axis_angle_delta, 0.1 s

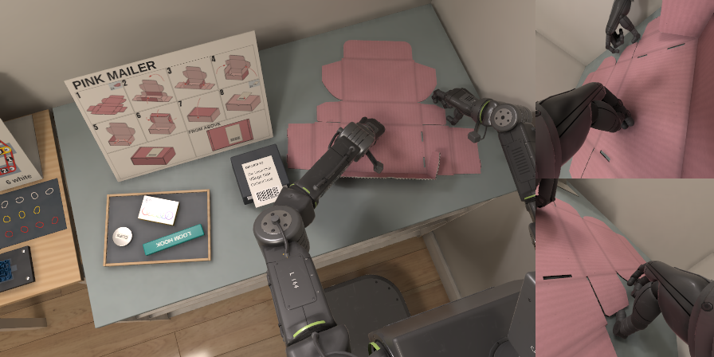R 556 -347 805, 18 17 -97, 94 26 22, 29, tips 8 11 91, 13 67 91, 5 37 62, -8 34 56, -18 33 50. L 530 -125 809, 2 -1 -100, -50 87 -2, 0, tips 12 -53 93, 16 -30 99, 4 -32 99, -10 -38 100, -23 -44 92. Base. Camera 202 270 1888, 28 -10 -95, -32 -95 0

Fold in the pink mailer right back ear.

right position: 0.3 0.5 0.6; rotation: 0.95 -0.31 0.00 5.1; gripper: 2.6; thumb: 0.9 0.2 -0.1; index: 0.0 0.0 0.0; middle: 0.0 0.0 0.0; ring: 0.0 0.0 0.0; little: 0.0 0.0 0.0
left position: -0.2 0.4 -1.5; rotation: 0.20 0.96 0.21 0.6; thumb: -0.1 1.8 0.8; index: 0.4 -1.3 0.7; middle: -0.2 -1.0 0.5; ring: -0.1 -0.4 0.3; little: 0.0 -0.1 0.0
base: 0.0 0.0 0.0
